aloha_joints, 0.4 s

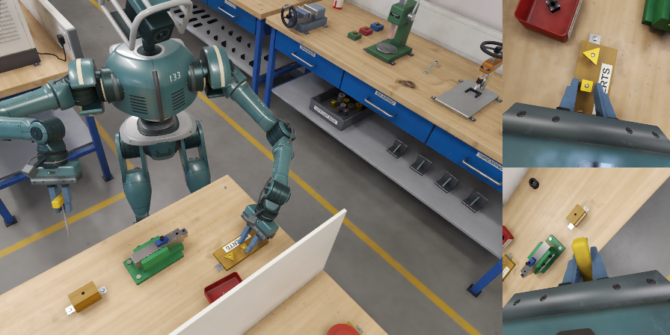R joints 93 70 -75 123 -103 92 -113, 452 -303 230, 45 -7 -89, -25 -97 -5, 16. L joints 54 35 -48 76 -103 77 -42, 577 173 35, 17 -47 -87, -93 -36 1, 28. Torso joints 399. Base. Camera 1169 -73 1042, -65 26 -72, 31 95 7
[0.938, 0.610, -0.845, 1.326, -1.790, 1.342, -0.733, 0.26, 1.628, 1.219, -1.307, 2.143, -1.794, 1.597, -1.980, 0.15, 0.399, 0.000, 0.000, 0.000]

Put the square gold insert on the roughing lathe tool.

[0.937, 0.610, -0.846, 1.329, -1.791, 1.342, -0.731, 0.24, 1.628, 1.220, -1.307, 2.143, -1.794, 1.597, -1.980, 0.00, 0.399, 0.000, 0.000, 0.000]
